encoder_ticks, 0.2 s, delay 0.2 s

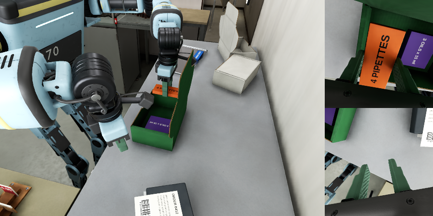R joints 118 48 -99 88 106 -83 -6, 532 -265 202, 0 19 -98, 71 -69 -14, 34. L joints 111 21 -100 84 94 -82 69, 522 84 126, 0 0 -100, 10 -99 0, 49. Torso joints 477. Base. Camera 756 -536 600, -29 70 -65, 92 39 1
3396,2592,921,3053,3259,1106,1980,34,3306,2284,915,3007,3123,1114,2830,49,477,0,0,2048

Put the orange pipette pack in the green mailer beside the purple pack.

3396,2594,921,3052,3260,1106,1978,34,3302,2243,918,2979,3122,1115,2844,47,477,0,0,2048
